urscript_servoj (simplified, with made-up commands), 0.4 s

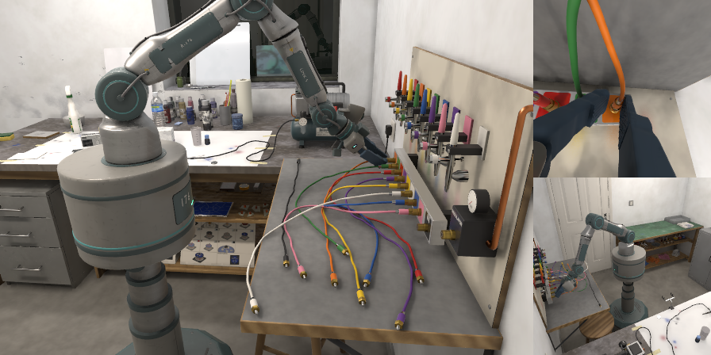R joints -21 52 101 14 -24 10, 736 240 931, 75 18 -64, -3 97 24, 21. Torso joints 266. Base. Camera 545 -967 1363, -14 91 -38, 99 13 -4
servoj([-0.3600, 0.9161, 1.7551, 0.2367, -0.4216, 0.1821])
rq_move(195)
set_torso([0.266])
set_base([0.000, 0.000, 0.0000])

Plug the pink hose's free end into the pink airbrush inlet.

servoj([-0.3650, 0.9090, 1.7742, 0.2420, -0.4524, 0.1774])
set_base([0.000, 0.000, 0.0001])
